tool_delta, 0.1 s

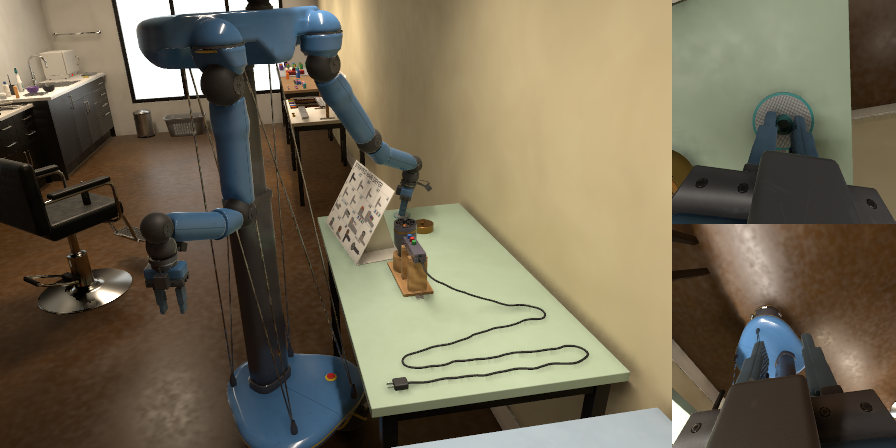R -450 698 1118, 0 100 0, -100 0 3, 40. L 249 867 2093, -20 98 4, 21 0 98, 19. Base. Camera 886, -2 40 92, 100 5 0

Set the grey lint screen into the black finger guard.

R500500500 L503500488500500500481 B500500500
